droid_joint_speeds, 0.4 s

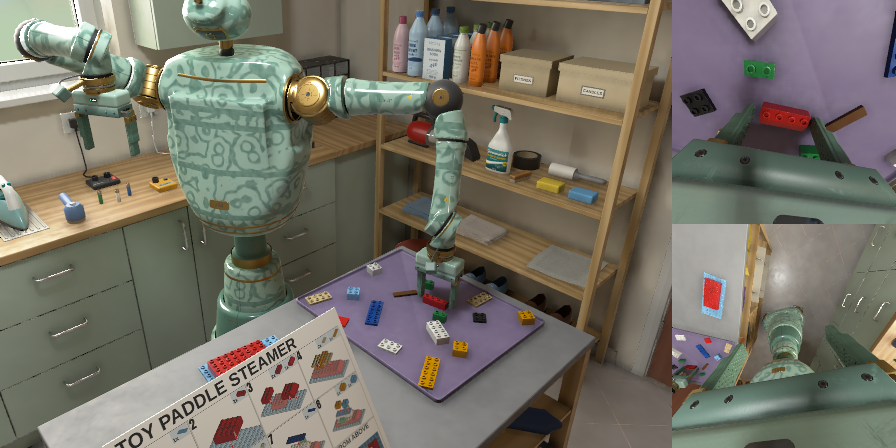R joints 126 25 -99 99 -96 111 -144, 403 -84 446, 0 0 -100, 0 -100 0, 110. L joints 34 101 -101 99 100 -23 -18, 119 593 27, 1 0 -100, -30 -96 0, 78. Torso joints 450. Base. Camera 1313 772 838, -83 -31 -45, -35 94 -1

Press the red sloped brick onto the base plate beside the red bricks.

[0.00, 0.00, 0.00, 0.00, 0.00, 0.00, 0.00, 0.00, 0.00, -0.01, 0.00, -0.02, 0.02, 0.00, -0.02, 0.52, 0.000, 0.000, 0.000, 0.000]
